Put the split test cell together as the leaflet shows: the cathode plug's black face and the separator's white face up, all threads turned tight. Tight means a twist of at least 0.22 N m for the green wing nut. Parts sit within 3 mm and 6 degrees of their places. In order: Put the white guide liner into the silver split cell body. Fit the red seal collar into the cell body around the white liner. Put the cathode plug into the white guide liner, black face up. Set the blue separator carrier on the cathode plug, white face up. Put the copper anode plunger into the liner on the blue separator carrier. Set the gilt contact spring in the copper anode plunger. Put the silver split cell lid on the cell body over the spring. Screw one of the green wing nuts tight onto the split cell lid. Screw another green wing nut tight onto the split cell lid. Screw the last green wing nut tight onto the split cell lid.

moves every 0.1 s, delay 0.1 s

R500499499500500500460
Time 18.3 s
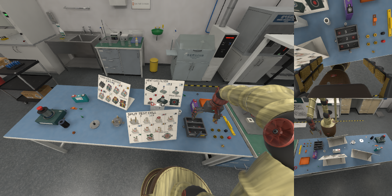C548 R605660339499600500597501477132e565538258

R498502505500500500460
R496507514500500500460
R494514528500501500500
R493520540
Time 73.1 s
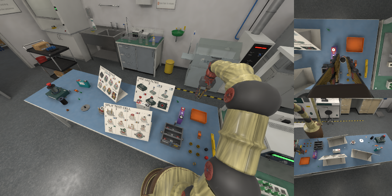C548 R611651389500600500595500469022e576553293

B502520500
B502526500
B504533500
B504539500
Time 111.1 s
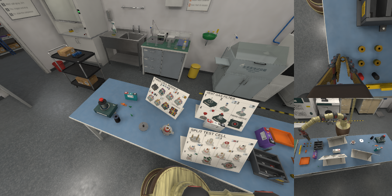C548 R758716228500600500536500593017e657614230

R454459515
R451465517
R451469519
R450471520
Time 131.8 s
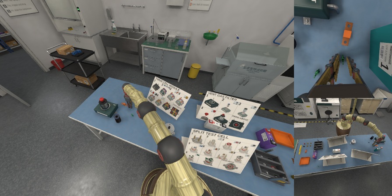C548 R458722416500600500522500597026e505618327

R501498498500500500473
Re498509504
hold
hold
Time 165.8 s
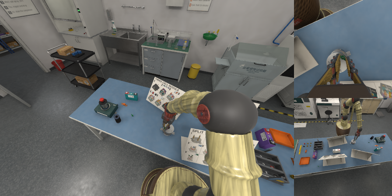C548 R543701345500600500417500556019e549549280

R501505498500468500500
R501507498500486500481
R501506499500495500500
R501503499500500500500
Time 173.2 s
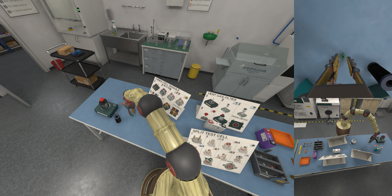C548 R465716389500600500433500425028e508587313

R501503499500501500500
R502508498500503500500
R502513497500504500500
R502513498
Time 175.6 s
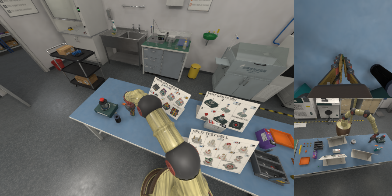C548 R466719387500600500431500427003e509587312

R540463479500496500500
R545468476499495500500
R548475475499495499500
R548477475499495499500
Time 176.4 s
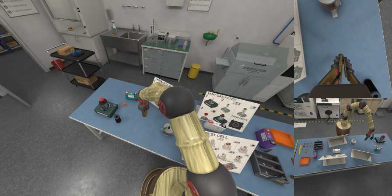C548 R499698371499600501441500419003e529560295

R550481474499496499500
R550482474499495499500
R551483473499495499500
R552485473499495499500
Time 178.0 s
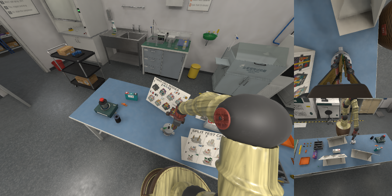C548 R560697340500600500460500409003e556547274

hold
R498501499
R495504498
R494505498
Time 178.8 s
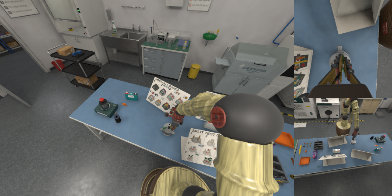C548 R558700340500600500460500409003e555548276

hold
hold
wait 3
R500498498
hold
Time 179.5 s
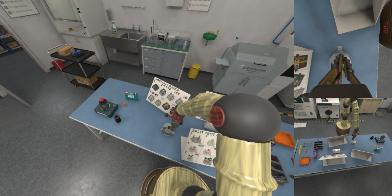C548 R558701340500600500460500409003e555548276

hold
hold
R501500499
R501502499
R501503498
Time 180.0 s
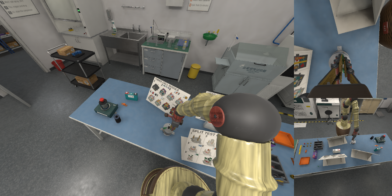C548 R558701340500600500460500409003e555548276

R501503498
R501504498
R501504498
R501502499
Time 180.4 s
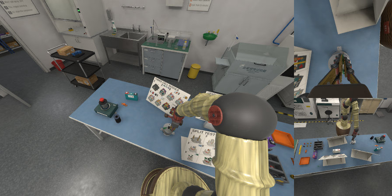C548 R558703340500600500460500409003e555549278

R501500499
hold
hold
R501500499500512500500
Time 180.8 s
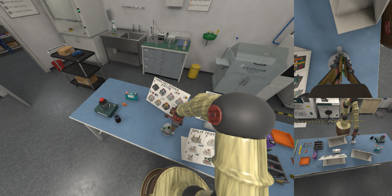C548 R558703340500600500460500409003e555549278

R501500499500523500510
R501500499500520500506
hold
hold
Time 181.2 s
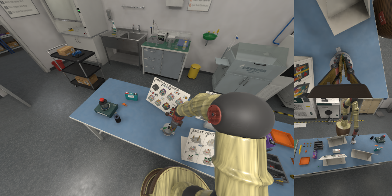C548 R558703340500600500441500419006e556549279

R500499498
hold
hold
R501498498
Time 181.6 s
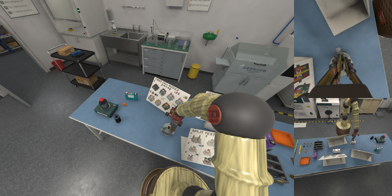C548 R558703340500600500440500420011e555549278

R501497499500500500507
R502492499
R501488499501496500500
R501489498501478500500
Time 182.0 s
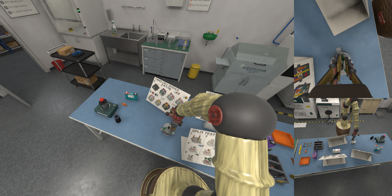C548 R558702340500600500441500420012e555549277

R501495498500459500500
R501498499499447500500
R501499500499444500500
R501498500500444500500
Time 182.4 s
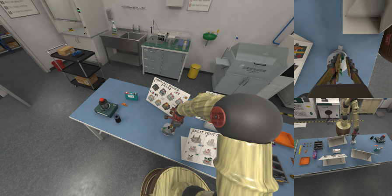C548 R558700340500600500493500400019e555548276

R501498499500444500500
R500498498500444500500
R500499498500444500500
R501499499500444500500
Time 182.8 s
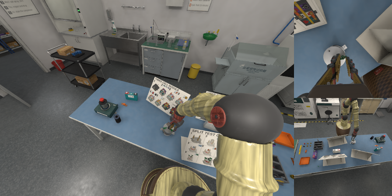C548 R558700340500600500565500424019e555548276

R501499499500444500500
R501498499500444500500
R501498499500444500500
R501498499500443500500
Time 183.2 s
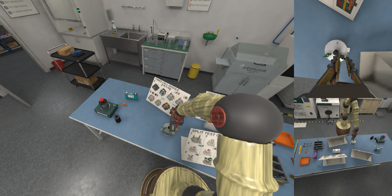C548 R558700340500600500600500491019e555548276

R501499499500446500500
R500503499500461500500
R500507499500479499481
R501507498500492500500
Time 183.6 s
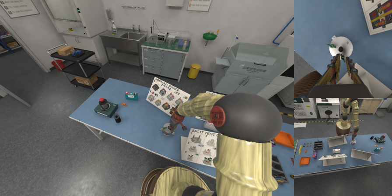C548 R558701340500600500586500552019e556548277

R501504499500498500500
R501501499500502500500
R501500499500504500500
R501499498500505500500
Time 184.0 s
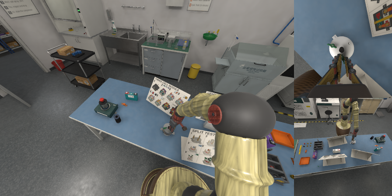C548 R558703340500600500584500554007e556549278

R501498498500509500500
R501498498501525500500
R501498498501543500500
R501498499500554500500
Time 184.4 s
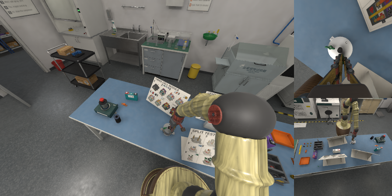C548 R558703339500600500594500533003e556549278

R501498499500557500500
R501498499500557500500
R501498499500556500500
R501498498501556500500
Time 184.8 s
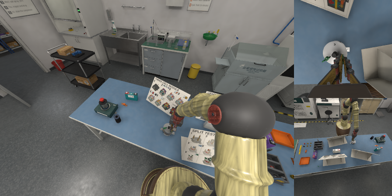C548 R558703340500600500590500457003e556549278

R501498498501556500500
R501498498501556500500
R502498498500556500500
R502498498500556500500
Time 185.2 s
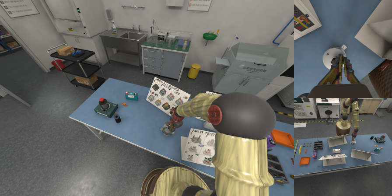C548 R558704339500600500535500406003e556549278

R502498498500556500500
R501498498501557500500
R501498498500553500500
R501498498500535500500
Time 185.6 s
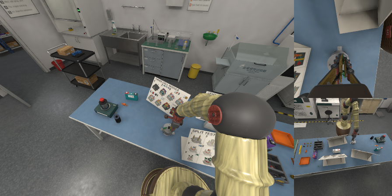C548 R558704339500600500459500409003e556549278

R502498498500515500500
hold
hold
R501498498500499500510
R501498498500499500506
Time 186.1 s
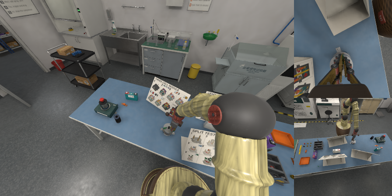C548 R558704339500600500440500420003e556549278

hold
hold
hold
R501498499
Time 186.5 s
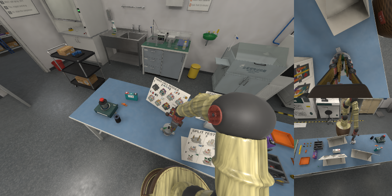C548 R558703339500600500440500420012e555549278

hold
hold
R501498499500500500507
R501493499
R501488499500497500500
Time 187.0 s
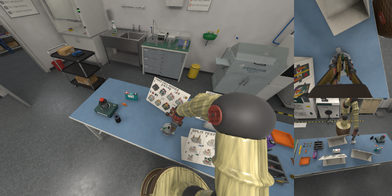C548 R558703340500600500441500420012e555549278

R500490499500479500500
R500495498500458500500
R501498499500446500500
R501498499500444500500
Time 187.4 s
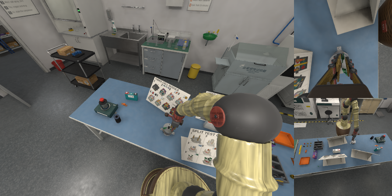C548 R558701340500600500465500406019e555548276

R501498499500444500500
R501499499500444500500
R501498499500444500500
R501499499500444500500
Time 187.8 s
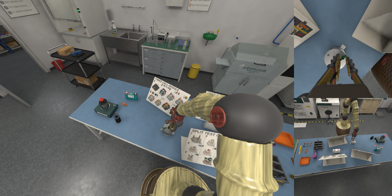C548 R558700340500600500540500408019e555548276

R500498499500444500500
R500499498500444500500
R501498498500444500500
R501499498500444500500
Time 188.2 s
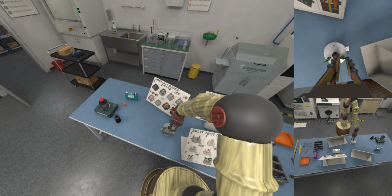C548 R558700340500600500593500463019e555548276

R501498499500443499500
R501499499500446499500
R501503499500461500500
R501507499500479500481
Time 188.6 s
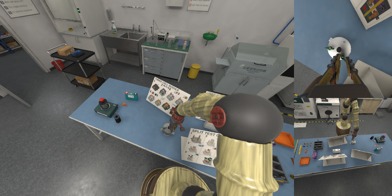C548 R558700340500600500592500538019e555548276

R500507499500492500500
R500504499
R500501499500502500500
R501499498500504500500
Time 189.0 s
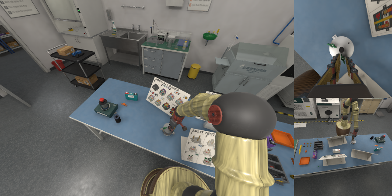C548 R558703340500600500583500555019e555549278

R501499499500505500500
R501499499500509500500
R501499499500525500500
R501499499500543500500
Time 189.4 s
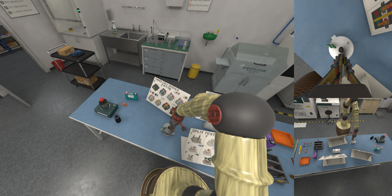C548 R558703340500600500587500549004e556549279

R501499499501554500500
R501499499501556500500
R501499499501556500500
R501499499501556501500
